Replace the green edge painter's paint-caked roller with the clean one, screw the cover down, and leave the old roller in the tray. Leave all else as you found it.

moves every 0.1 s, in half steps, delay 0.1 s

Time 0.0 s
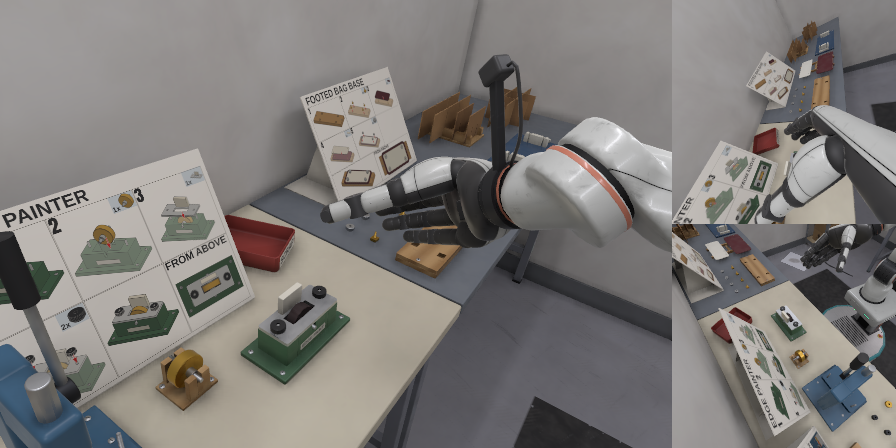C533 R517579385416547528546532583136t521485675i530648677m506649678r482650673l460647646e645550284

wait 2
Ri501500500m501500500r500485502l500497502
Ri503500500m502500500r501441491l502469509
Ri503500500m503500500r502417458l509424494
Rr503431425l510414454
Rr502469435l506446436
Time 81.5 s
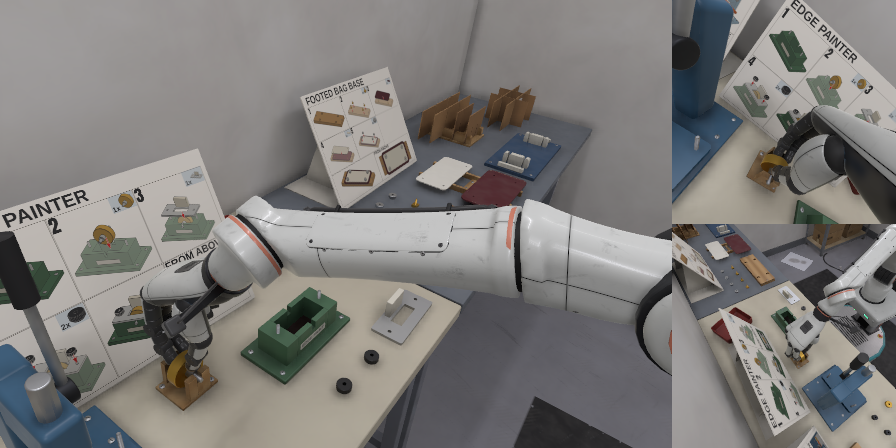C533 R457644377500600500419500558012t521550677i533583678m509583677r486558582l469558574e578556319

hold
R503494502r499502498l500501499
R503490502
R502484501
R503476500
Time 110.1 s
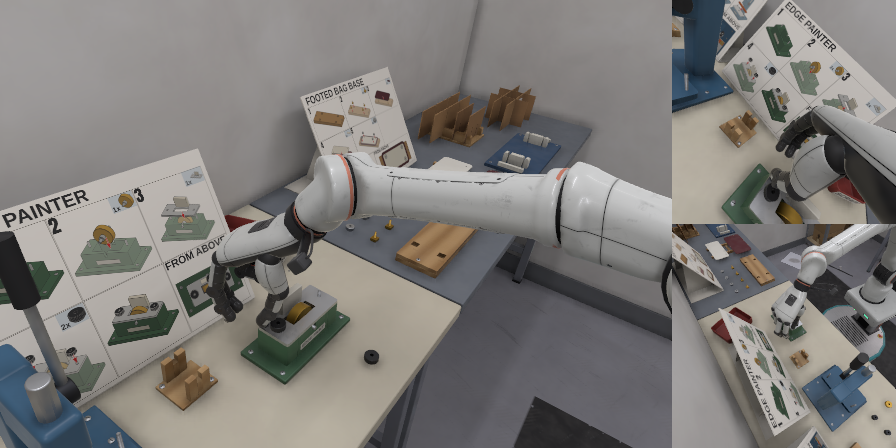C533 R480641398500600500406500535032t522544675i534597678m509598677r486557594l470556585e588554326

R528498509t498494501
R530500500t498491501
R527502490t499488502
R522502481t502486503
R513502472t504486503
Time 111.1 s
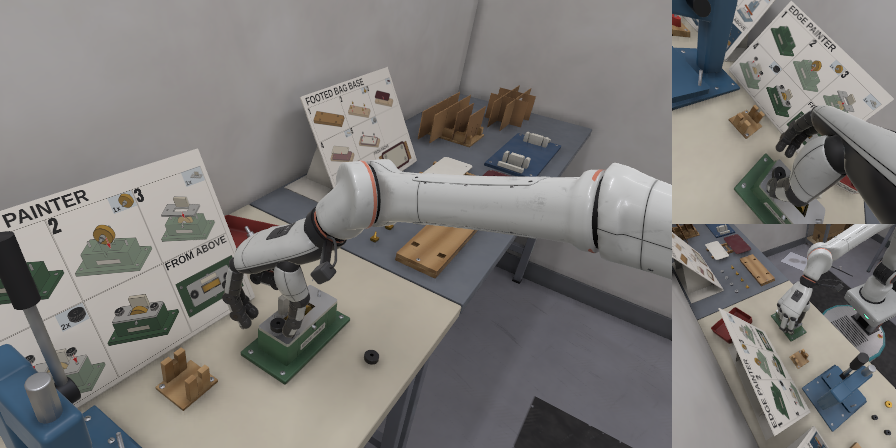C533 R484641393500600500406500534050t523526678i534597678m509598677r486557594l470556585e593551322

R470498500t502509499
R470498513t500510499
R482498524t498511498
R498498533t495509498
R514498531t493505499
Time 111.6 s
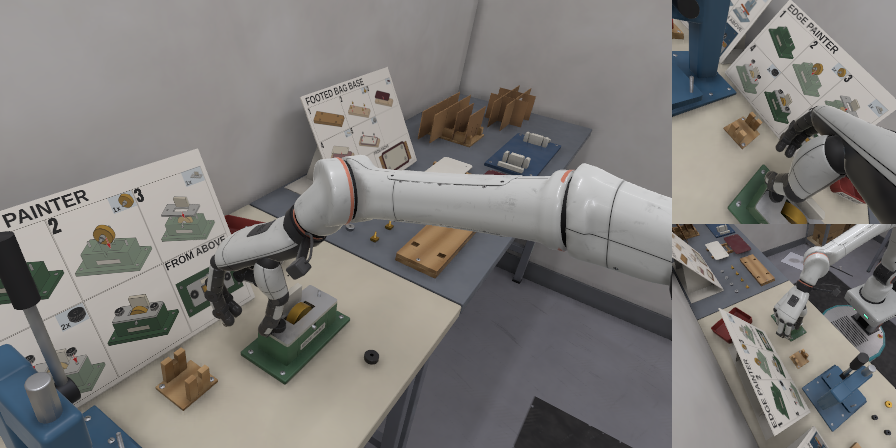C533 R478641397500600500406500535037t528540676i534597678m509598677r486557594l470556585e588554325

R526498522t492500500
R532498511t493496501
R532500501t494491502
R529500492t496488502
R522502481t500486503
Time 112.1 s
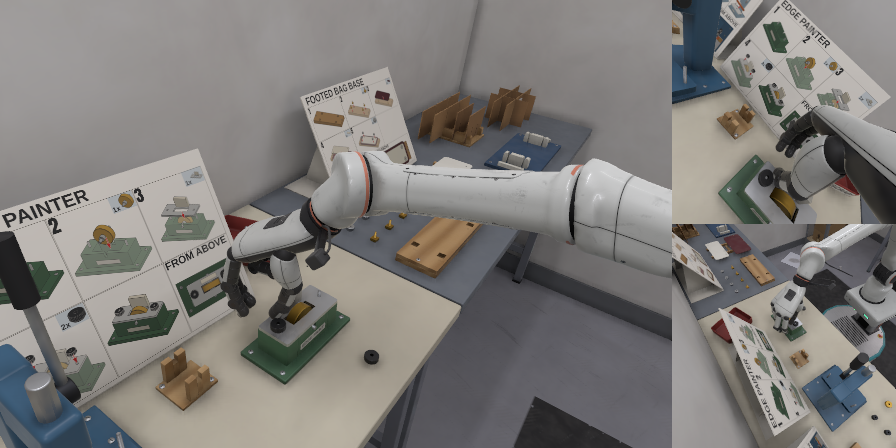C533 R485640400500600500406499535033t517543675i534597678m509598677r486557594l470556585e591552325

R512502474t502488502
R504500471t505490502
R496498472t508495501
R488498476t508500501
R479498482t507503500
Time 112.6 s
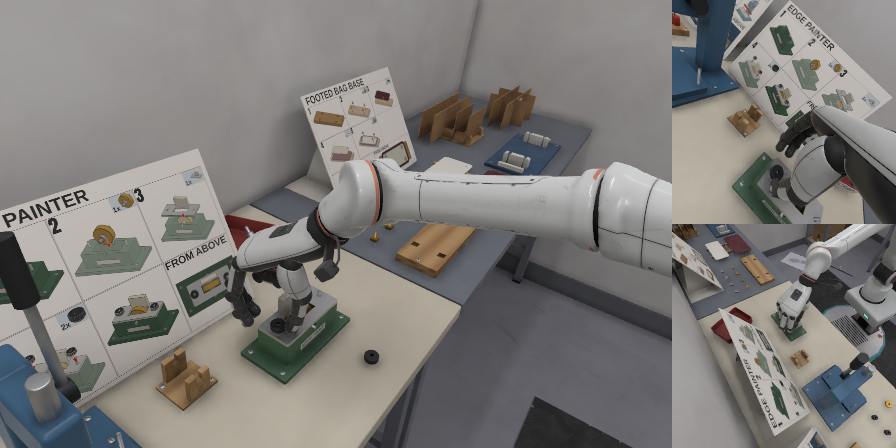C533 R486641394500600500406500534050t519527678i534597678m509598677r486557594l470556585e593551321

R473498490t506506499
R470500500t504510499
R472498511t501511499
R482498524t498512498
R498496533t496510498
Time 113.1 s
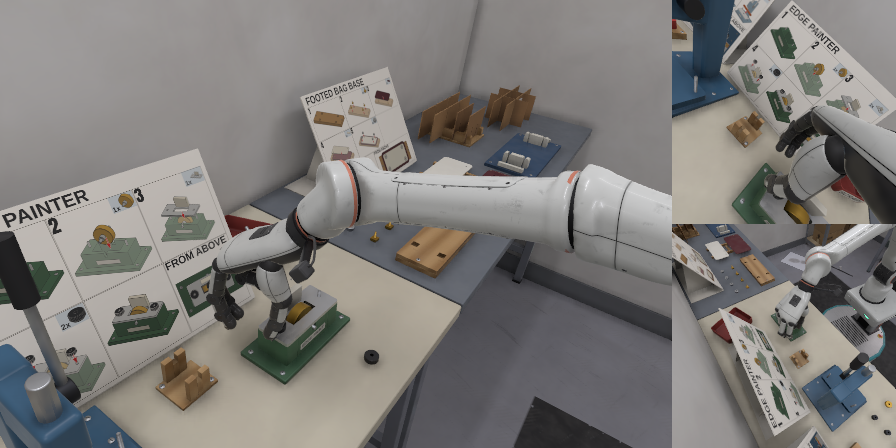C533 R478641395500600500406500535041t528535677i534597678m509598677r486557594l470556585e588553324

R514498531t494505499
R525498524t493500500
R530498513t493496501
R532500501t494492501
R528500489t496488502
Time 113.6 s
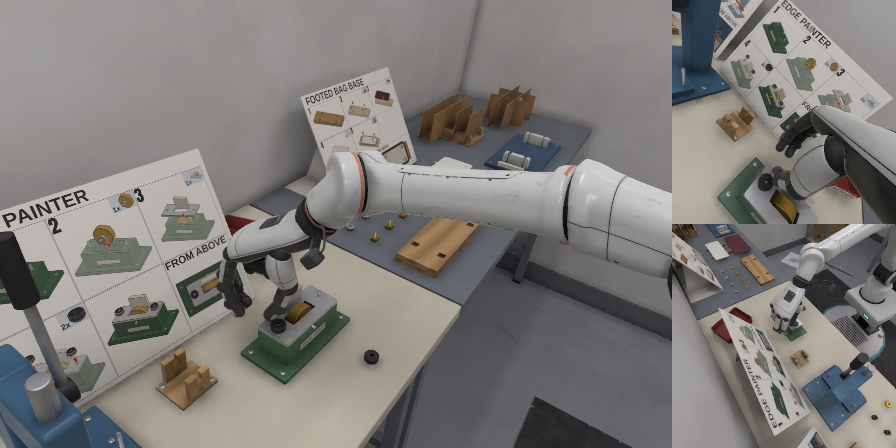C533 R484641400500600500406500535030t519546674i534597678m509598677r486557594l470556585e590553325

R523500480t499487503
R514500475t502487503
R504500471t506489502
R493500472t508494501
R488500476t508499500
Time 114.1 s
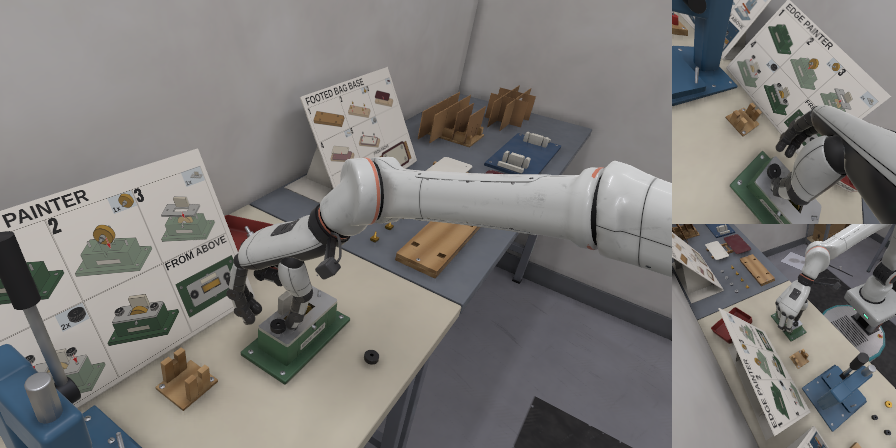C533 R486641395500600500406500534048t517528677i534597678m509598677r486557594l470556585e593551322

R479500482t507503500
R474498488t506507500
R470498500t504510499
R472498511t502512499
R482498524t499512498
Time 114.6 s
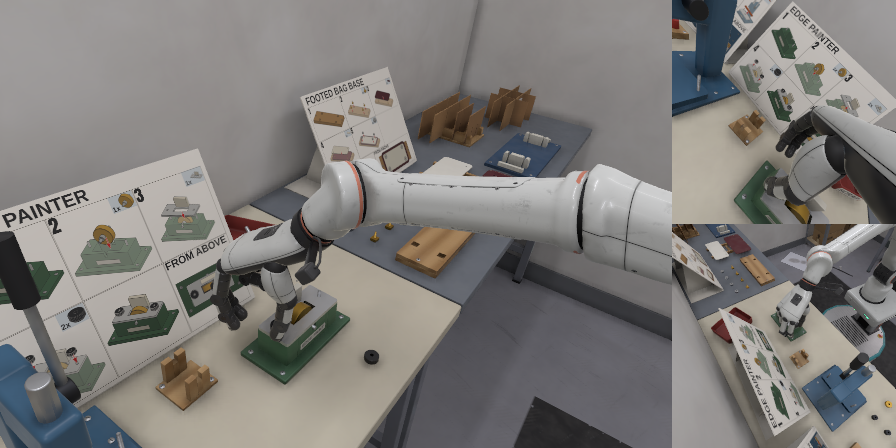C533 R479641393500600500406501535045t527531677i534597678m509598677r486557594l470556585e589552323

R498498533t496509499
R514498531t494505499
R525498524t493501500
R530498513t493496500
R532500501t494492501
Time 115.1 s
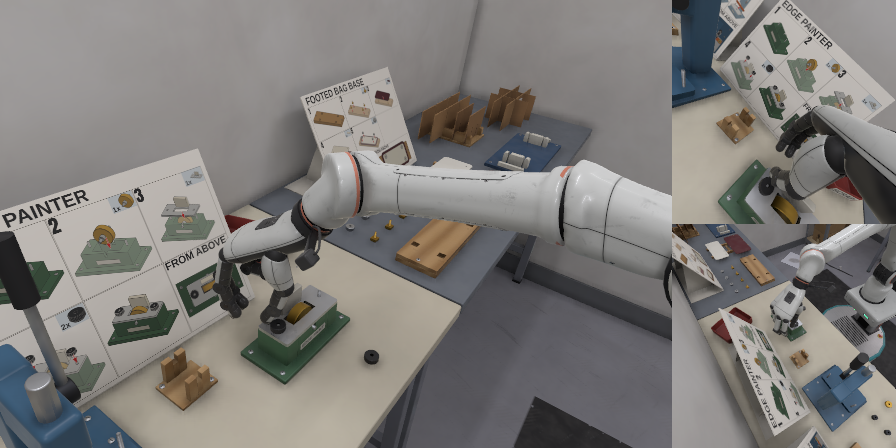C533 R482641400500600500406500535029t523547674i534597678m509598677r486557594l470556585e589553326

R530498490t495488502
R523498480t499487503
R512500474t502487503
R504502471t505489502
R494502471t508493501
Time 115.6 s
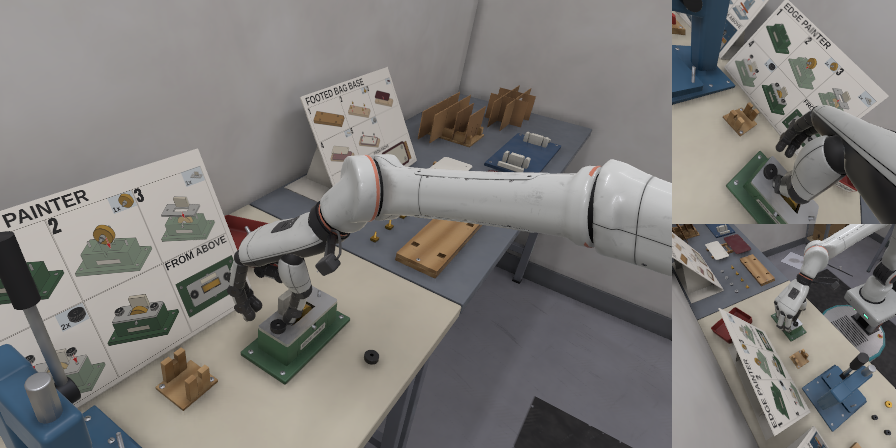C533 R487641396500600500406500534045t515531677i534597678m509598677r486557594l470556585e593551322

R488500476t508499501
R479498482t507503500
R476498489t506506500
R484500495t504509499
R494498498t501511499
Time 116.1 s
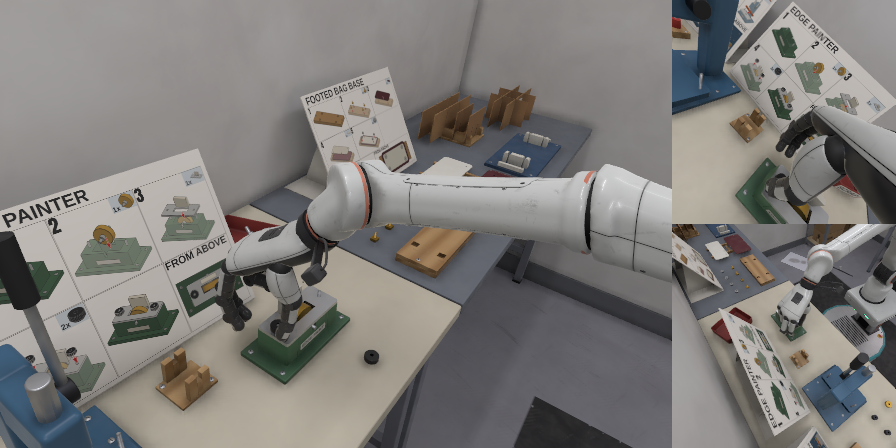C533 R482641392500600500406500535050t525527678i534597678m509598677r486557594l470556585e591551322

Rt500512498
Rt499512498
Rt497511498
R491496506
R479496512t495507498
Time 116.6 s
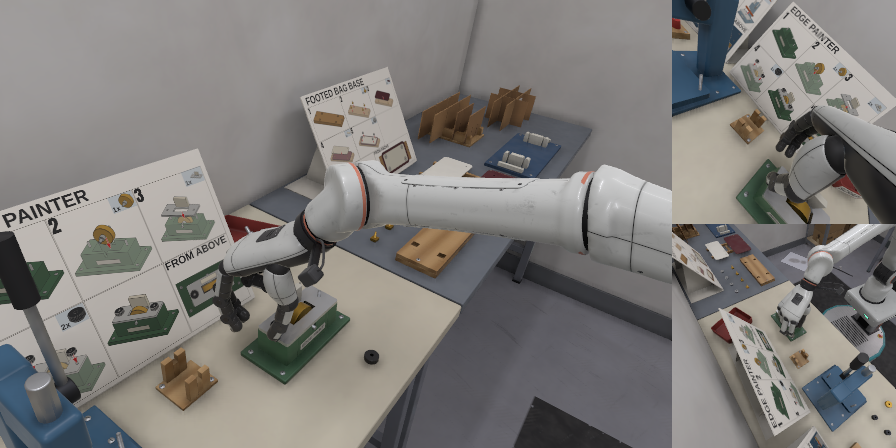C533 R481641392500600500406500535040t526537677i534597678m509598677r486557594l470556585e591552322

R482498521t494506499
R494498531t494502499
R510498530t496498500
R520498523t499495501
R526498512t501493502
